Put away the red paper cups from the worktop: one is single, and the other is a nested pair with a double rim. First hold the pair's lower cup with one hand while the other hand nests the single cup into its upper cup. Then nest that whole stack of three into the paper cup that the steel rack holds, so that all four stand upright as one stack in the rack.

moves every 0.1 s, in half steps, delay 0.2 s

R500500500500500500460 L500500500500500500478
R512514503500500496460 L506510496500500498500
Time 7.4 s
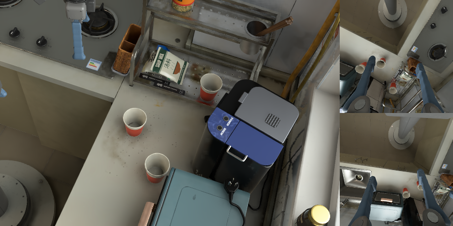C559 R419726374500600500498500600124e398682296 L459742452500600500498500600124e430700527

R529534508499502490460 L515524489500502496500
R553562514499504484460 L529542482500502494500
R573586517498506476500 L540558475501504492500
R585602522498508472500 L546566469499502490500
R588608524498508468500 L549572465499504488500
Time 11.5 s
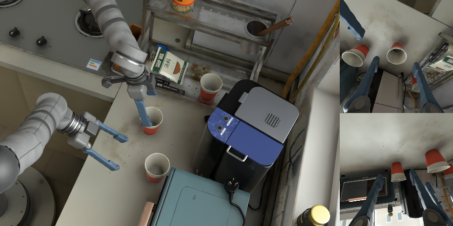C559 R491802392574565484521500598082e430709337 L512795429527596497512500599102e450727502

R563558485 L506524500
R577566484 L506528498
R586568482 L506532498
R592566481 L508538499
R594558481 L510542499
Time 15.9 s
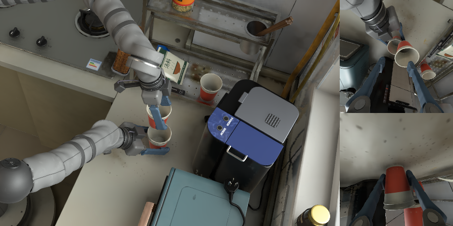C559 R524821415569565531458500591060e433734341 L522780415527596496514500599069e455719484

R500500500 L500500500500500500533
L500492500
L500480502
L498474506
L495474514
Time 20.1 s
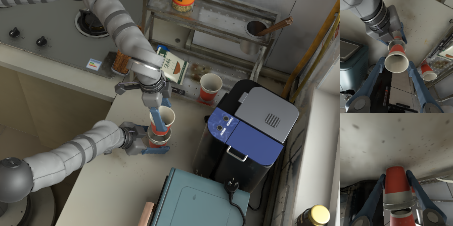C559 R524822416569565532457500590060e433735341 L522782414527596496514500599068e455719484

L500520500
L500540500
L500560500
L500566500
L500568500e502546502
L498570500
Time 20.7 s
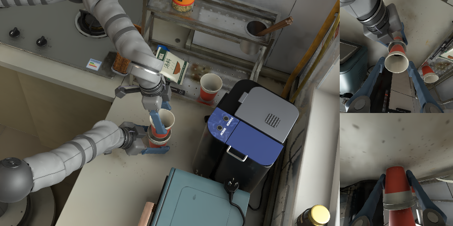C559 R524822416569565533457500590060e433735341 L522788414527596496514500599068e455724484

L500562500
L500552502
L500532500
hold
hold
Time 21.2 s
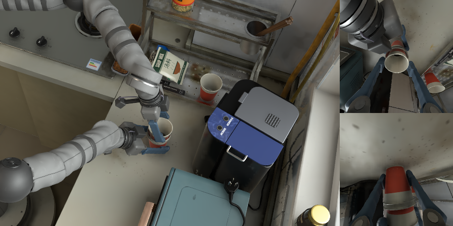C559 R524822416569565532457500590060e433735341 L522801414527596496515500599068e455731484

hold
hold
L500500500500500500520
hold
hold
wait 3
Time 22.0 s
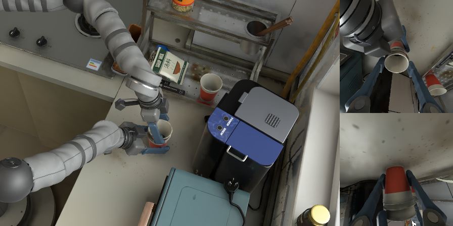C559 R524822416569565533457500590060e433735341 L522802414527596496515500599072e455732484

hold
hold
R500500500500500500522
hold
hold
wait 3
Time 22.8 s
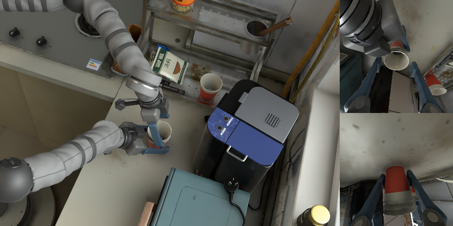C559 R524822416569565533457500590073e433735341 L522802414527596496515500599088e455732484

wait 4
R488498493
R469496484
R444486472 L500504502500500496500
R419472462 L500510500499500488500
R407456457 L500518502498500478500
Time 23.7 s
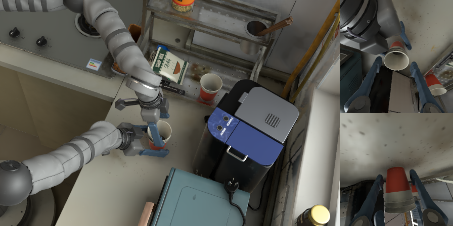C559 R520821414569565532457500590082e432734337 L522802414527596496515500599088e455732484

R405442455 L502524500494502470500
R415430460 L502524500494502466500
R428426467 L504524500494502468500
R444434474 L502518498496500476500
R461446481 L502510498497500484500
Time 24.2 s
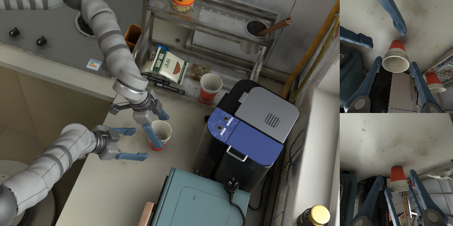C559 R502809405569565532457500590082e427723320 L522806415545589493515500599088e453736492

R475464488
L500502500
hold
R500498500
hold
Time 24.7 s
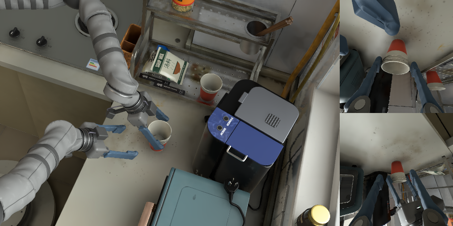C559 R496802403569565533457500590082e425717315 L523807414551585492515500599088e453738493

hold
L500500500500500500481
hold
hold
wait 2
L500500500
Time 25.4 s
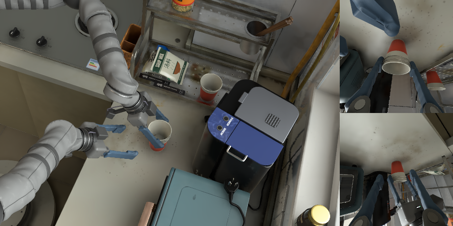C559 R496802403569565533457500590082e425716315 L523807414551585492515500599075e453738493

L500500500500500500493
hold
hold
hold
L504486502
L508460507500496500500
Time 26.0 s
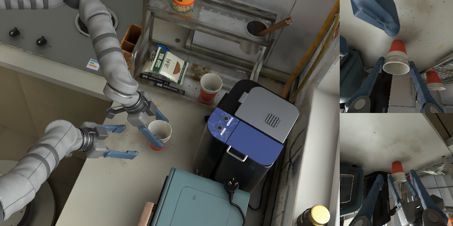C559 R496802403569565533457500590082e425716315 L523807414551585492515500599072e453738493

L519428519500492500500
L533406537500486500500
L550398560500482500500
L560404579500478500500
L567416593500478500500
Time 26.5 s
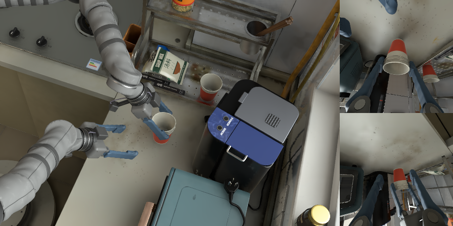C559 R496802403569565533457500590082e425716315 L526796418552585495510500599070e453732494

L573430602500476500496e493472518
L578440608500476500508
L582450610500474500500
L586460613500474500500
L590472611502474500500
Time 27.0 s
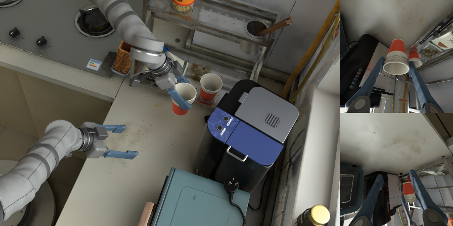C559 R496802403569565532457500590082e425716315 L543779440552586504492500600070e452723498

L593482603502476498500
L592492591502478498500
L583500570500482496500
L569504549500486498500
L548506528
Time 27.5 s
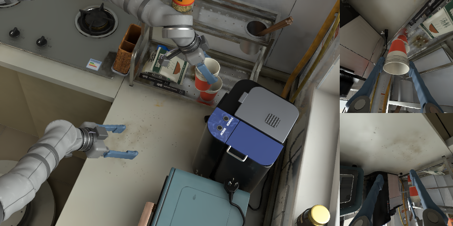C559 R496802403569565532457500590082e425716315 L559776458550586512477500597069e453722492

L527504512502496498500
L512504503
hold
hold
hold
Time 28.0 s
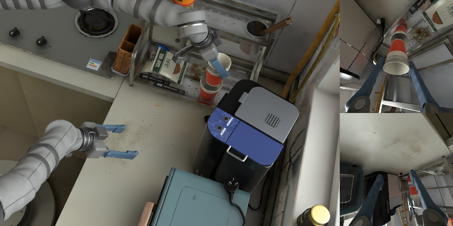C559 R496802403569565532457500590082e425716315 L567776463550585515472500596069e455724480

L496518502
L492538503
L492560503
L496570502
L498576500
L500576500
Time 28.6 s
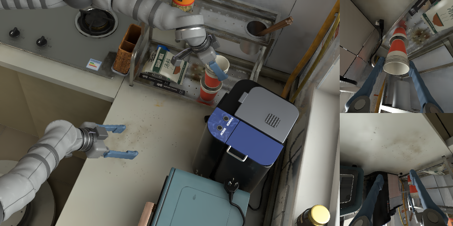C559 R496802403569565533457500590082e425716315 L566781464550585515472500596070e455726483

L500570500
L500558498
L500536498
hold
L500506500
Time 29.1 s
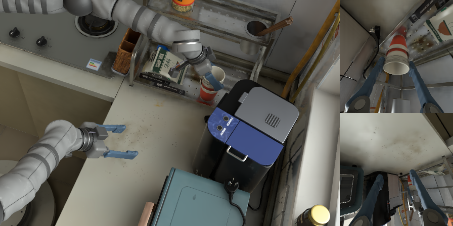C559 R496802403569565533457500590082e425716315 L566797464550585514472500596070e455735482

hold
hold
L500500500500500500518
hold
hold
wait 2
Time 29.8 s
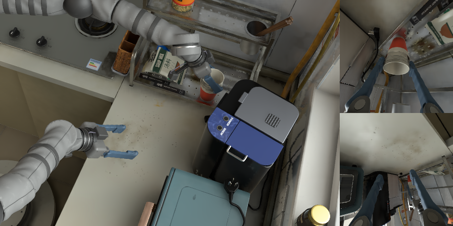C559 R496802403569565533457500590082e425716315 L566798464550585514472500596070e455735482

hold
hold
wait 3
L494490498
L478468492
L457444487e489468567
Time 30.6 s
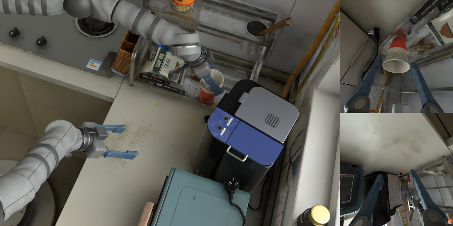C559 R496802403569565533457500590082e425716315 L566798464550585514472500596088e455735482

L429424481e482456589
L410416475
L394416470
L388426468
L390438470
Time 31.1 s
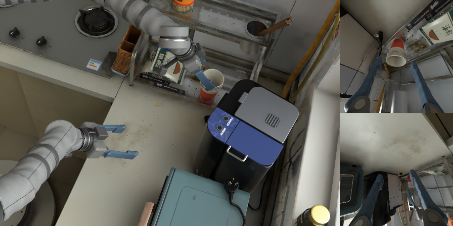C559 R496802403569565533457500590082e425716315 L555786460551585515473500596088e453729495

L404452473
L423464478
L447478484
L471488492
L486496497
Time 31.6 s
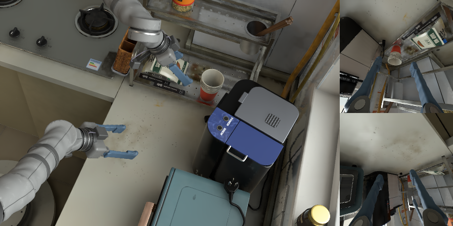C559 R496802403569565533457500590082e425716315 L535774455551585514473500596088e447719508

L496500500
hold
hold
hold
hold
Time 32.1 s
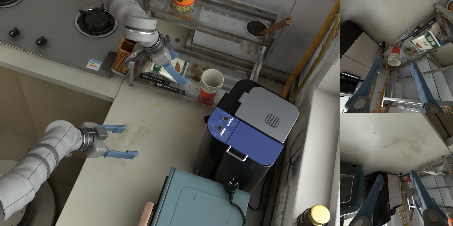C559 R496802403569565533457500590082e425716315 L532773454550585515472500596088e447718509

hold
hold
hold
hold
hold
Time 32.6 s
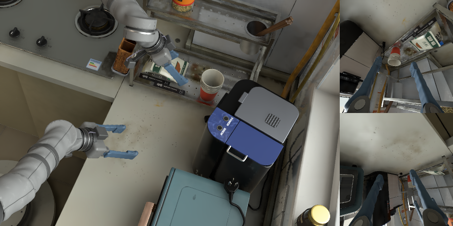C559 R496802403569565533457500590082e425716315 L533773454550585514472500596088e447718509

done
